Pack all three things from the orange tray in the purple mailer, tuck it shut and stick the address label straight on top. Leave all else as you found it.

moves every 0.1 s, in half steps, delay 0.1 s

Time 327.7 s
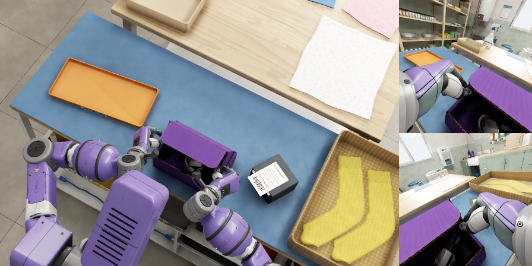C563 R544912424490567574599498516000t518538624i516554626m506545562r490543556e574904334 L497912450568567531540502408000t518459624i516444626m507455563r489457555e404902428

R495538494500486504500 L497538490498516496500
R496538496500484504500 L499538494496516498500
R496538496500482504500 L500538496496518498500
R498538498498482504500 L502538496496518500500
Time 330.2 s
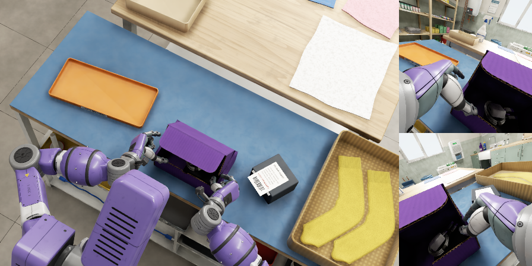C563 R542922422478565572596500529006t515532624i515562626m507543574r490540566e576908324 L495922448573566520526500403058t515503624i515404625m506456574r490460566e394906424

hold
R500498500 L500498500
hold
R500496498 L496496498
R498490478 L478490486
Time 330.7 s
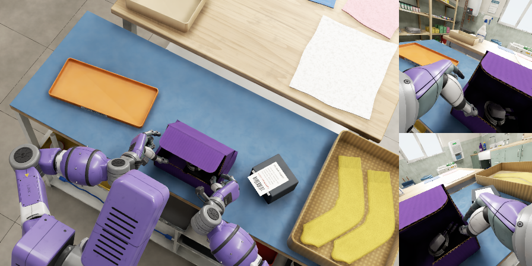C563 R542921422478565572596500529006t515532624i515562626m507543574r490540566e576908324 L495921448573566520526500403059t515503624i515404625m506456574r490460566e394906424

R499482454 L455482477
R522476439498502504500 L437474497494502499500
R542472439497506508500 L435472527486504499500
R534464456494514517500 L465470548474504499500
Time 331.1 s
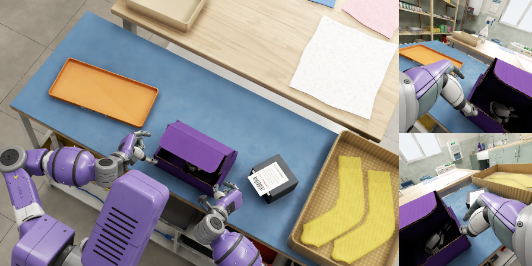C563 R547917411477565572596503527006t515532624i515562626m507543574r490540566e579903313 L484916448573566516525496403059t515503624i515403625m506456574r490460566e382901420

R514456476493520525500 L500470556466506498500
R499456492491522527500 L522476560463508496500
R495456494491522527500 L527480562463508496500e536482520
R491454495491522527500 L529484561463508496500
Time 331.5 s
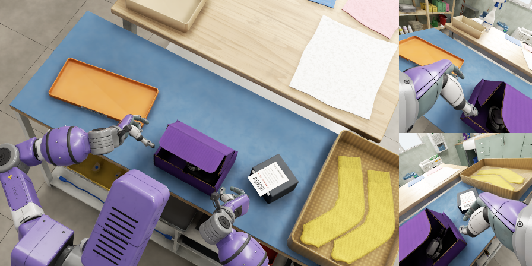C563 R548907407476565572597523511006t515532624i515562626m507543574r490540566e580898317 L486911460575566494520469407059t515503624i515403625m506456574r490460566e385896422

R490456497491522529500e495470545 L531490561463508496500
R488460499491522529500e495466543 L532496559463508496500
R486462501491524527500e494460541 L532496557464506498500
R482464504491522527500e492454537 L535498549464506498500
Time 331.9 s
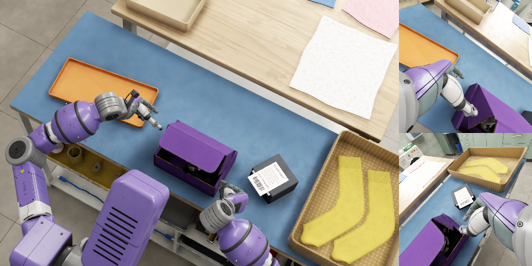C563 R545898406475564572590543493006t515532624i515562626m507543574r490540566e579891326 L493909471576559472513444418059t515503624i515403625m506456574r490460566e399894428

R479468506491522527500e491450531 L540500538465506496500
R477472509491522529500e487456534 L547502523463506496500
R473474513491522529500e487458532 L551506509464506498500
R469476515491522527500e485458532 L558508496464506498500
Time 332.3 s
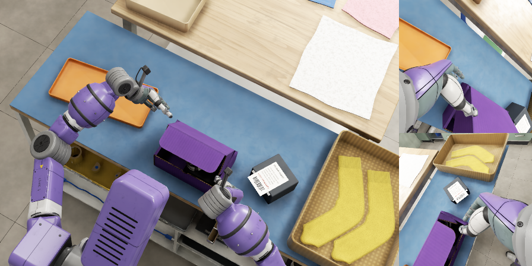C563 R540892408473564572576560475006t515532624i515562626m507543574r490540566e576882333 L503909476575546452507423436059t515503624i515403625m506456574r490460566e418891430

R467478516491522527500e483458530 L555506488468506497500
R466482518491522529500e483462528 L535506490480504498500
R464484522493522529500e481466528 Le518498498
R462484524493522527500e481468526
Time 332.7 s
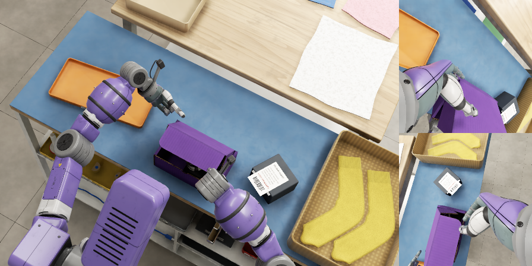C563 R532888412472563573556572459006t515532624i515562626m507543574r490540566e573873339 L511910473574537443504414449059t515503624i515403625m506456574r490460566e431889430

R464484524491522527500e480464522 L498500502
R466488524491522529500e480466520
R469490525493522527500e480472520
R469490529493522527500 L500500500
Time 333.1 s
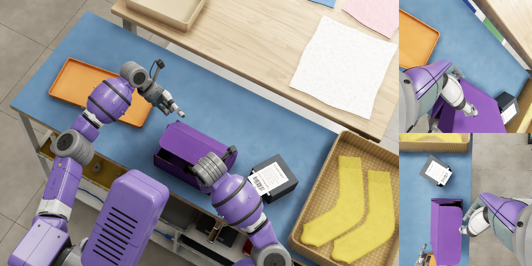C563 R525885418472562573533578447006t515532624i515562626m507543574r490540566e568866344 L511910474574537444504414449059t515503624i515403625m506456574r490460566e431889430

R467492530491522529500
R467494532491522529500
R471496533493522527500
R472498535493522529500
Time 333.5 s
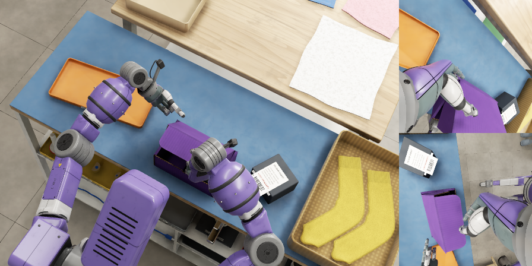C563 R518883425472561574507578438006t515532624i515562626m507543574r490540566e563866351 L511910474574537444504414449059t515503624i515403625m506456574r490460566e431889430

R472498535493522529500
R474498535493522527500
R472498537493522529500
R472498537493522529500
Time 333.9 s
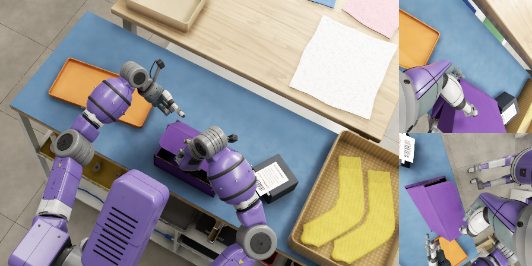C563 R512883432471559575480573435006t515532624i515562626m507543574r490540566e559868357 L511910474574537444504414449059t515503624i515403625m506456574r490460566e431889430

R474500535493522527500
R484500520496514517500
R495500507
R502498500500500500500
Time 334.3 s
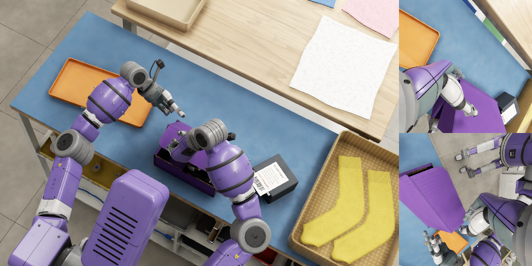C563 R508883437472558576464567435006t515532624i515562626m507543574r490540566e557869360 L511910474574537444504414449059t515503624i515403625m506456574r490460566e431889430

hold
R500500500
hold
hold
R493518489 L505514493506502497500
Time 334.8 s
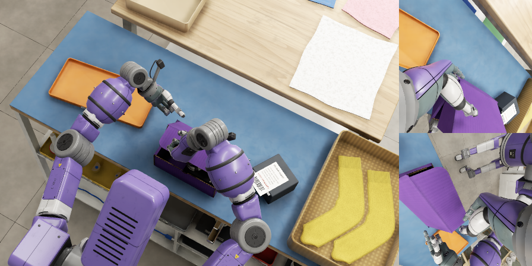C563 R509882437472559576464567435006t515532624i515562626m507543574r490540566e557869360 L511910474574537444504414449059t515503624i515403625m506456574r490460566e431889430

R488536479502502500500 L509528487510506497500
R488540481 L510532485510506497500
R493532487 L509526487506504499500
R495528492500500500500 L505522489502502500500
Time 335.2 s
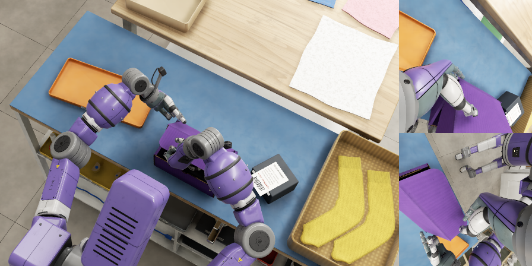C563 R506890433473558577464568436006t515532624i515562626m507543574r490540566e560873357 L513916470572539443501418443059t515503624i515403625m506456574r490460566e427894430

R498526496502500498500 L505518491502502500500
R498532496504500498500 L503512492504504500500
R497538494504500498500 L500504496506504499500
R498544496506500497500 L500502496506504499500
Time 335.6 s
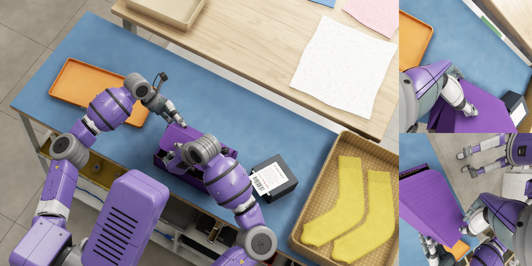C563 R506897433474556578465570438005t515532624i515561625m507543574r490540566e562877356 L513918469571541443499419441059t515504624i515403625m506456574r490460566e426896430

R500544498506500497500i500501500e513520489 L500502498506504499500
R502544504506500497500e509516491 L500502498508504499500
R507542509506500495500 L498500498510504497500
R507542513508500495500 L498502496512506497500
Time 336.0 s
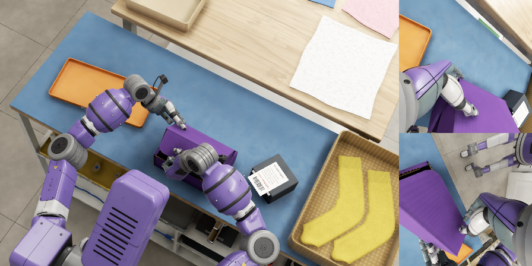C563 R506906433475553581466573441005t515532624i516560625m507543574r490540566e565881354 L513918469570543443496423437059t516504624i515403625m506456574r490460566e424897430

R507544513510500495500i500502501 L498504496514508497500
R505538508510500495500 L495504494516512496500
R500532502506500495500 L495506494518514496500t498499500
R498528496504500498500i500499499 L496506496520514496500t497499500
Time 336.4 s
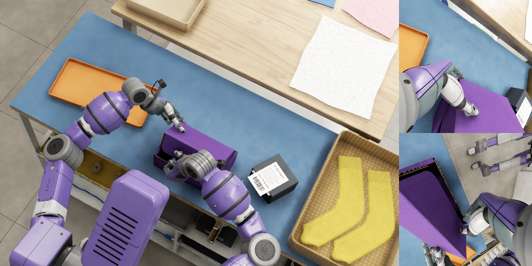C563 R507913435477549584469578446005t513533624i516562626m507543574r490540566e566886353 L512919467567548443489431429059t518504625i515403625m506456574r490460566e421898430

R495526494t503499501 L496506496520512496500t496499500
R495526492 L493508495520512496500t495499500
R495522492t504498501 L493508495522514496500t494499499
R497516494 L493508495526516495500t493499499
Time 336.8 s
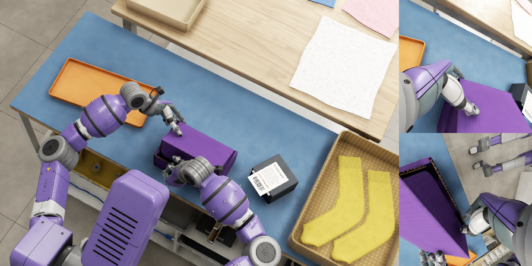C563 R506919433477548584469579446002t514535624i516561625m507543574r490540566e567888351 L511921467563554445480442421058t519503625i515403625m506456574r490460566e417900429

R500510496t504496501 L493510495528516495500t491499499
R500502500 L495510494520510496500t490500500
Rt503494501 Lt489500500
Rt502493501 Lt488500500
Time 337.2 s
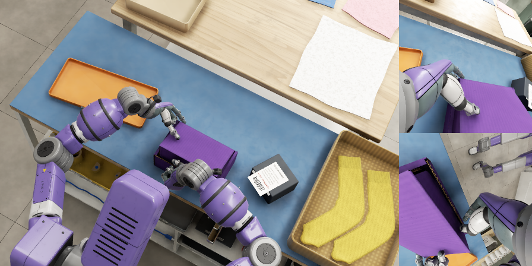C563 R505920432477549584469578446001t516536624i516561625m507543574r490540566e567889351 L510921466561560448473454415057t520502625i515403625m506456574r490460566e413902429

Rt502492502 Lt486501499
R500496500t501487502i499504501 L498508498504502500500t486501499
R492496481502502498500t501482502i499507501 L496512496516506496500t485501498
R490496461502504498500t501481501 L493516495528512495500t486501498
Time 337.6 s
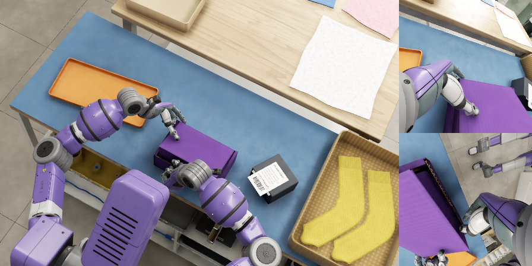C563 R504920430477549584470579446008t516531624i515564626m507543574r490540566e568889350 L510922466561561450471458414059t516504624i515403625m506456574r490460566e412903429

R521498450501514494500t501484501i500504500 L491518495535514492500
R556500444503526490500t499497500 L493516495535512492500t493498499
R576502444503532488500t498506500e537484432 L495510494523506493500t496498500
R583504447503534488500t499509500 L500506498512502495500t498497500
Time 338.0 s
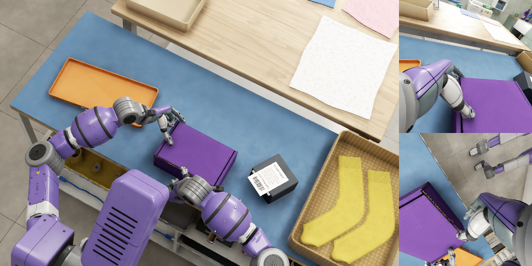C563 R515920419495548588467582454021t516519625i515568626m507543574r490540566e574887339 L509925465560569459463479410059t508504623i515403625m506456574r490460566e406906427

R585502451502536486500 L503498506496502502500t499498500
R587504452502536486500 L507486511485502510500t500498501
R589508462504536485500 L509462511489508513500t504499501
R586512477504534485500e511500455 L509448507500516516500t506500501
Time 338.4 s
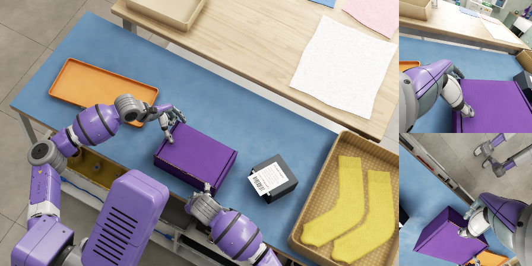C563 R537922408526543586465588467015t516525625i515568626m507543574r490540566e579887325 L510920466554570453461472413058t510502624i515403625m506456574r490460566e411903429

R590518492502536486500e507498469 L511448507512522515500t506501500
R590522511502536486500 L514462502520526514500
R591528524502536486500 L516476502524526514500
R586528529502532486500 L520484502524528514500
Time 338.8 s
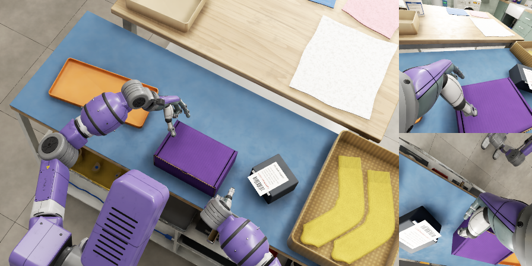C563 R555926410549538578466591477015t516525625i515568626m507543574r490540566e580888322 L512913467539580454449477417059t514503624i515403625m506456574r490460566e420894430

R552516519503520492500 L522492502523528512500
L522492502521526510500
R500500500 L512496501513514507500
L504498500504504504500
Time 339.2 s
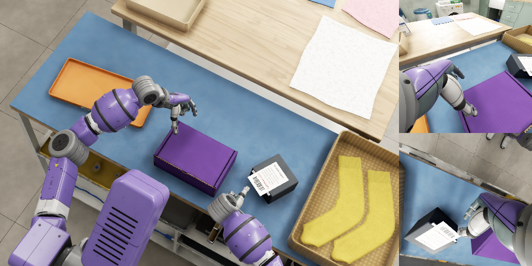C563 R562928412557535574468593481015t516525625i515568626m507543574r490540566e580889323 L515912468525588460437484424059t515503624i515403625m506456574r490460566e427890430

hold
hold
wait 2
R500500502
hold
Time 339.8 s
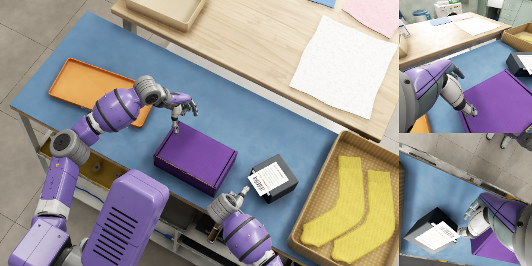C563 R562928412557535574468593481015t516525625i515568626m507543574r490540566e579889323 L515912468525588461437484424059t515503624i515403625m506456574r490460566e428890430

hold
hold
R519500510 Lt500504500i500496500
R536500518500502500500 L498500502t500509499i500491499
R538500518
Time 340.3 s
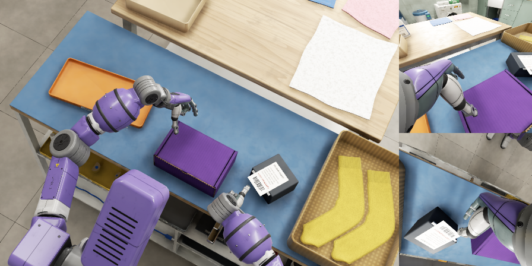C563 R565928414557535574468593481015t516525625i515568626m507543574r490540566e579890323 L515912468525588461437484424063t515506624i515400625m506456574r490460566e428890430

R530500517 L500500500
R526500515
R524500514
R515500508
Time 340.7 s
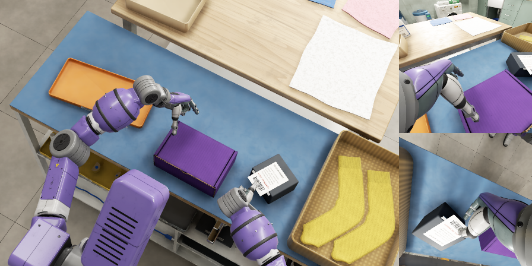C563 R572928417558535574467593481015t516525625i515568626m507543574r490540566e579890323 L515912468525588461437484424072t515512623i515394624m506456574r490460566e427890430

R506500503
hold
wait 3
Rt499507499i500494500
hold
